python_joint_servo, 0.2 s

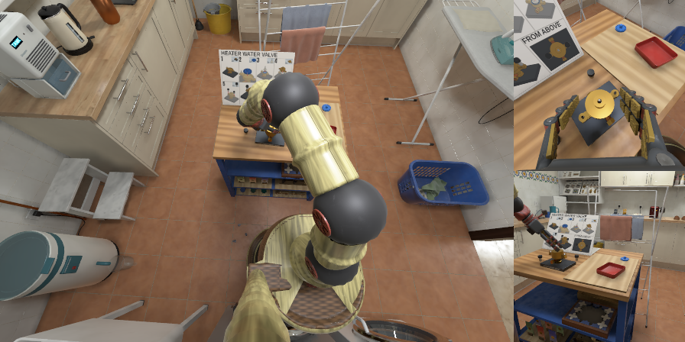R joints -24 21 48 77 -70 39 -53, 682 113 127, 47 -44 -77, -68 -73 0, 86. Torso joints 308. Camera 38 194 956, 41 0 -91, 0 -100 0
arm.servo_j([-0.419, 0.373, 0.842, 1.347, -1.229, 0.674, -0.928])
arm.gripper.move(0.086)
torso.move(0.308)

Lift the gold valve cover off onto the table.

arm.servo_j([-0.420, 0.401, 0.862, 1.323, -1.260, 0.665, -0.888])
